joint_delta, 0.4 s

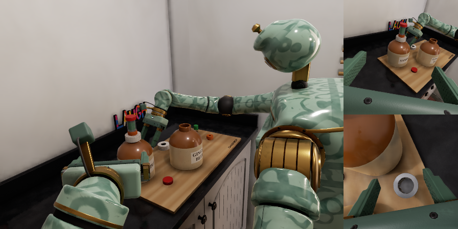R joints 80 19 -60 64 -120 89 -64, 631 -48 1015, 15 57 -81, 97 -25 -1, 72. L joints 1 53 56 118 -87 98 -63, 365 390 1224, 60 -77 -19, -79 -60 -6, 110. Torso joints 325. Base. Camera 49 667 1450, 50 -80 -33, -86 -51 -6

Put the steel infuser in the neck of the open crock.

R464491516479483483476500 L499499499500499500499500 T501 B500500500
